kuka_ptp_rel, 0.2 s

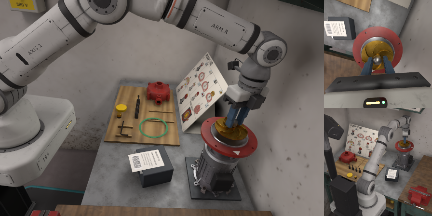R joints -4 45 62 0 73 -114, 734 46 284, -1 0 -100, 88 47 0, 30. Torso joints 476. Base. Camera 507 -429 637, 1 82 -58, 99 7 11

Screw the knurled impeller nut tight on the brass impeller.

PTP_REL {A1 0.02, A2 -0.25, A3 0.38, A4 0.08, A5 -0.55, A6 -23.82}
